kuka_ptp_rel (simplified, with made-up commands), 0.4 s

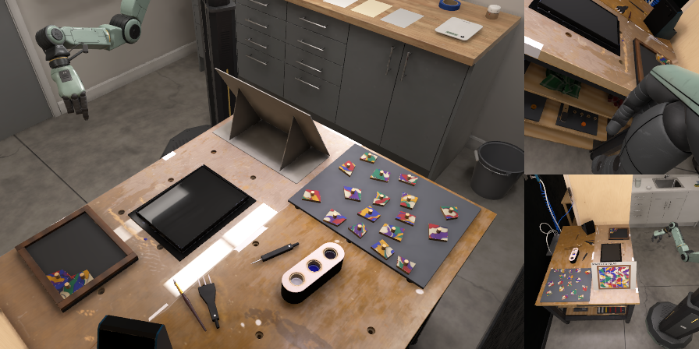R joints -40 40 74 31 -91 -51, 519 514 144, 0 0 -100, -14 99 0, 17, tips 19 31 149, 20 81 150, 8 53 89, -13 48 80. Torso joints 705. Base. Camera 361 1894 1027, -25 -67 -69, -94 35 0

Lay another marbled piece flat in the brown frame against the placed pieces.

PTP_REL {A1 0.03, A2 0.05, A3 -0.13, A4 0.02, A5 0.05, A6 -0.05}
GRIP(17.4)
SET_base({forward -119.2, left 10.0, turn_left -9.76})
